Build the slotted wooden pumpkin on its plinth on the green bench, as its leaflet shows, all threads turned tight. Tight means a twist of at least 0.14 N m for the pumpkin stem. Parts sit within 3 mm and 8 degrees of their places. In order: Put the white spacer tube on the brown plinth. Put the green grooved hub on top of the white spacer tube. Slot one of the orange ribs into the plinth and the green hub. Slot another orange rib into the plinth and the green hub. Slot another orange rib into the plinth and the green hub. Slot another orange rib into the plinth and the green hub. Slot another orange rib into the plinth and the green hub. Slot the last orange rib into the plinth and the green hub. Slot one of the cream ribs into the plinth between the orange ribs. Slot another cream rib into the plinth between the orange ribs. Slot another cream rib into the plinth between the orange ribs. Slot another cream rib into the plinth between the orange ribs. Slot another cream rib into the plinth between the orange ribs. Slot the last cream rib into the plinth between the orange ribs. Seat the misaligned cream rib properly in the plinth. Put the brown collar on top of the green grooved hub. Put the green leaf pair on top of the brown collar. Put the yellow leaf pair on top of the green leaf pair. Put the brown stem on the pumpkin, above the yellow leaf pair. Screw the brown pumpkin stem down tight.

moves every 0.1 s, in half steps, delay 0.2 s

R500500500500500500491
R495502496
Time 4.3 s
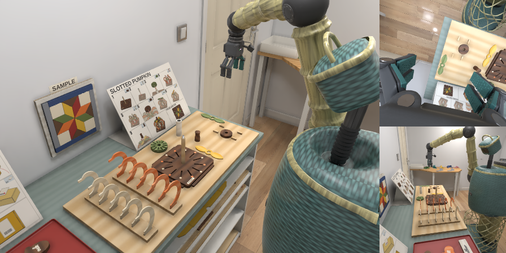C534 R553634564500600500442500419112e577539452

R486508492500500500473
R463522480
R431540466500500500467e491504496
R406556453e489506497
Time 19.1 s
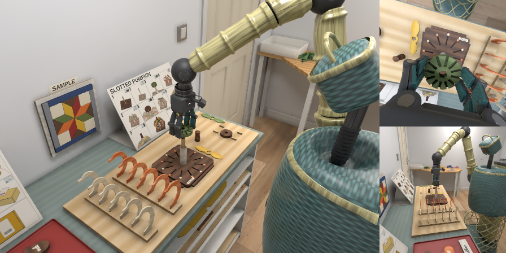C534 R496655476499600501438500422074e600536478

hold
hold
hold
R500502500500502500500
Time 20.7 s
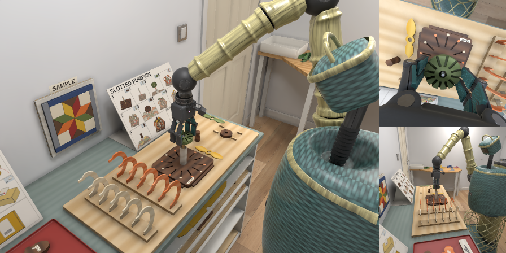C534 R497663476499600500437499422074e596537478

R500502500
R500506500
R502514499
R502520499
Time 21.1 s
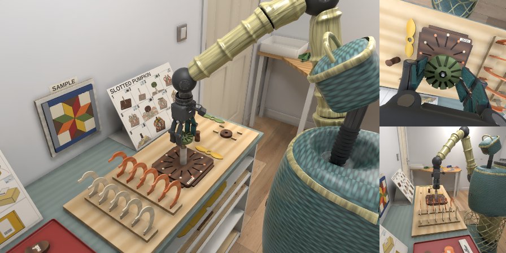C534 R497663476499600500437499422074e596537478

R500524500
R500528500
R502526499
R502522499
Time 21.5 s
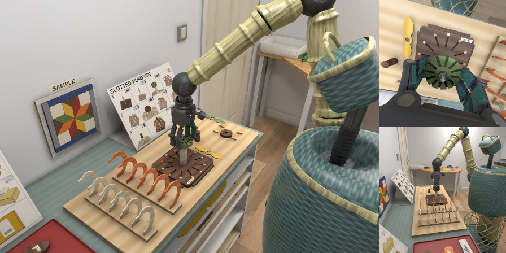C534 R497668476499600500437499422074e593538478

R502514499
R500508500
R502504499
hold
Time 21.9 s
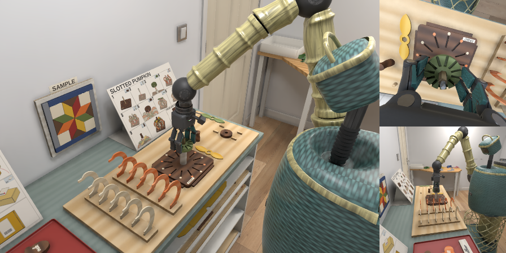C534 R497672476499600500437499422074e590539478

hold
R500500500499500498514
hold
R500500500500500500500
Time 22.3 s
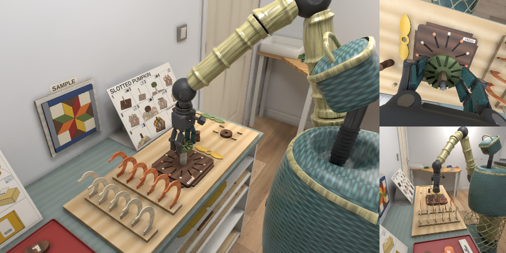C534 R497672476499600500437499422074e590539478

hold
hold
hold
R501474497500498500500
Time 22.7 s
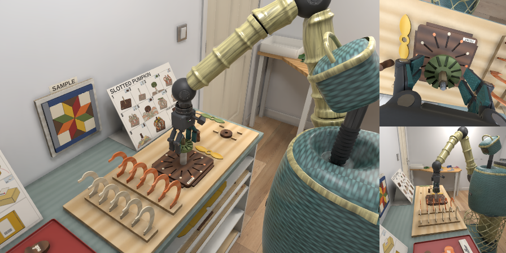C534 R497672476500600500437499422088e590539478

R499444491500492500481e534490506
R498414469500474500500e547490512
R493400444500452500465e547492517
R490410420500432500500e531500528
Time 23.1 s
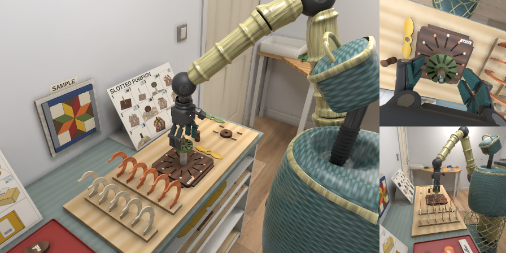C534 R497664474500600500441499419077e593538478

R486432401500416500476e503520565
R486478397500410500500e467534570
R484518398500408500490e440534549
R486538392499406498500
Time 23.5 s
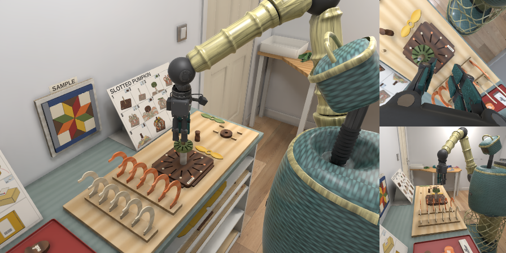C534 R494647456499600501492500400032e600538486

R488540391497408499500
R488538400498416501500
R491536413498426501500
R492528440498448501500e448530510
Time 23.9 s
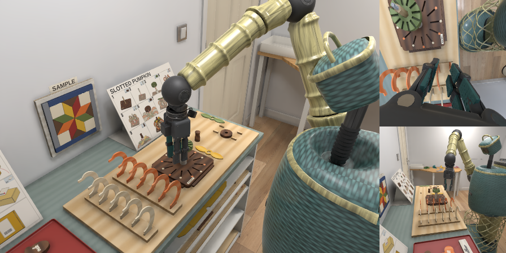C534 R492655434500600501557501418028e585545492

R495516468498472501500
R500506488
R501502495497498499500
hold
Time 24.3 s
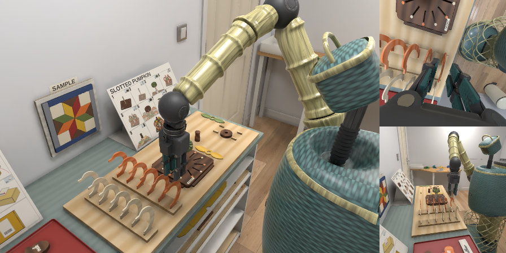C534 R490660423500600501581501441028e574551493

hold
R501508502500500500497
R501518502
R499532503501500502495
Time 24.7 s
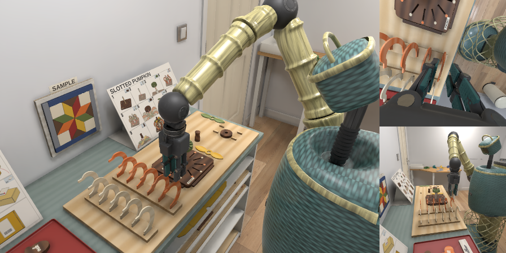C534 R490660422500600500581500442028e573551493

R499542503501500502494
R502548499
R502548499
R500536500
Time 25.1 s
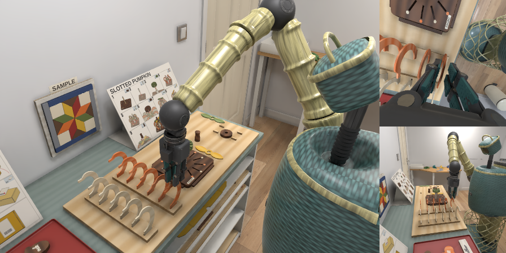C534 R490668423499600500581501442019e570552492

R500522500e487510505
Re493508508
hold
R500500500
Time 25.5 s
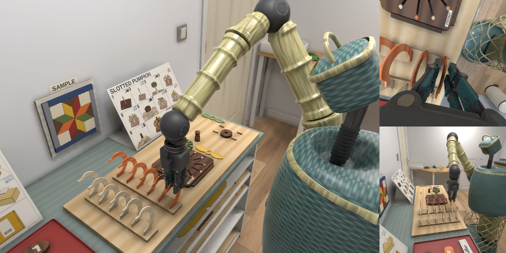C534 R490675423499600500581501442019e567554491

R500500500500500500481
R500500500
hold
hold
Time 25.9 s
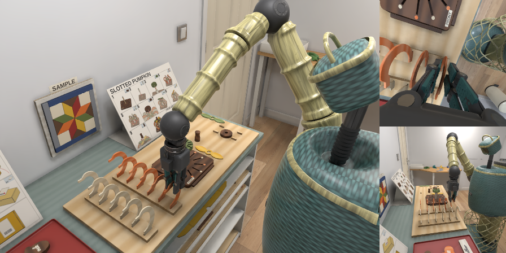C534 R490675423499600500581501442011e566555492

hold
hold
hold
hold
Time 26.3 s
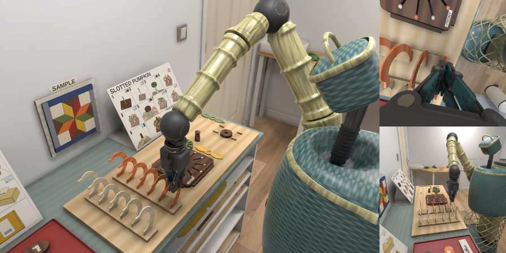C534 R490675423499600500581501442003e566555492

R500472500
R500438500
R501400502500506500500
R499376505500516500500
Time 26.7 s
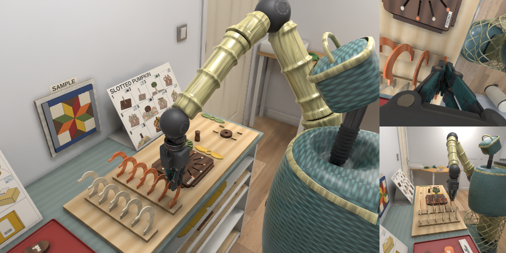C534 R490671423499600500581501442003e568554492

R496372514501536497500e563464489
R495384524501560497500e562460471
R492432535503584498500e552458446
R493484539505600497500e538460427
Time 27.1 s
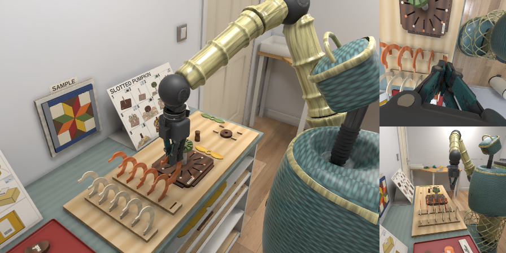C534 R490645425499600500568501426003e580547492

R489520541506608499500e525466411
R489534541507610500500e516470405
R493542543507612500500
R493544543506612503500
